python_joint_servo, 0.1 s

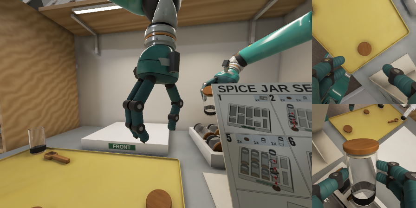R joints 121 75 -105 60 -22 89 144, 568 -292 229, -16 68 -71, 81 50 30, 43, tips 0 -33 145, 12 27 146, -12 27 147. L joints 143 35 -99 106 -64 69 33, 388 -46 174, -1 3 -100, 53 -84 -3, 64, tips 0 41 145, 12 -41 147, -12 -40 147. Torso joints 394. Base. Camera 188 -13 235, 99 -14 -8, -14 -99 0
right.servo_j([2.112, 1.317, -1.840, 1.041, -0.389, 1.562, 2.506])
right.gripper.move(0.043)
right.move_thumb(0.000, -0.033, 0.145)
right.move_index(0.012, 0.027, 0.146)
right.move_middle(-0.012, 0.027, 0.147)
left.servo_j([2.490, 0.619, -1.728, 1.843, -1.109, 1.210, 0.578])
left.gripper.move(0.064)
left.move_thumb(0.000, 0.041, 0.145)
left.move_index(0.012, -0.041, 0.147)
left.move_middle(-0.012, -0.040, 0.147)
torso.move(0.394)
base.move(0.000, 0.000, 0.000)

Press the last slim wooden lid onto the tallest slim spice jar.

right.servo_j([2.117, 1.276, -1.864, 0.881, -0.551, 1.633, 2.290])
right.gripper.move(0.028)
right.move_thumb(0.000, 0.006, 0.128)
right.move_index(0.012, -0.006, 0.133)
right.move_middle(-0.012, -0.007, 0.132)
left.servo_j([2.417, 0.574, -1.799, 1.876, -1.218, 1.102, 0.637])
left.move_index(0.012, -0.040, 0.147)
left.move_middle(-0.012, -0.041, 0.147)
torso.move(0.393)
